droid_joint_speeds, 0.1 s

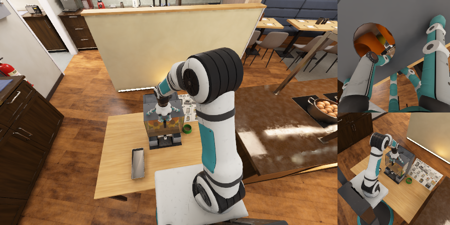R joints -17 24 116 -4 38 -160, 527 130 414, 5 -3 -100, -100 0 -5, 31, tips 0 -24 146, 106 -35 135, 14 18 146, -14 19 146, -111 -36 131. Torso joints 893. Base. Head -9 52. Camera 18 177 1112, 61 -9 -78, -15 -99 0

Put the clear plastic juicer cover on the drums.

[-0.01, 0.08, 0.00, -0.01, -0.07, 0.02, 0.90, 0.000, 0.000, 0.000, 0.000, 0.000, 0.000, 0.000, 0.000, 0.000, 0.000, 0.000, 0.000, 0.000, 0.000, 0.000, 0.000, 0.000, 0.000, 0.00, 0.00, 0.00]
